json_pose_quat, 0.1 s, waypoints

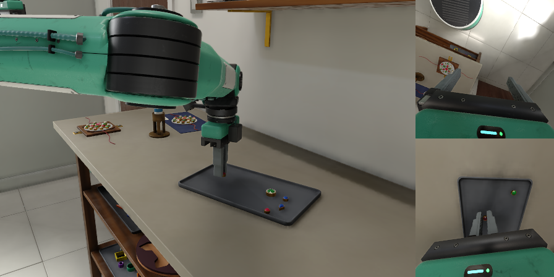R 522 -460 843, -1 0 -100, 96 29 0, 11. L 426 389 1112, 0 0 -100, 0 100 0, 110. Base. Camera -57 -948 1174, 70 64 -32, 67 -74 0
{"right": {"position": [0.522, -0.460, 0.843], "rotation": [0.003, -0.596, -0.803, 0.000], "gripper": 0.011}, "left": {"position": [0.426, 0.389, 1.112], "rotation": [0.001, 0.001, -1.000, 0.000], "gripper": 0.110}, "base": [0.000, 0.000, 0.000]}

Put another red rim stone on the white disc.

{"right": {"position": [0.528, -0.357, 0.852], "rotation": [0.003, -0.595, -0.803, 0.001], "gripper": 0.009}, "left": {"position": [0.427, 0.391, 1.112]}, "base": [0.000, 0.000, 0.001]}
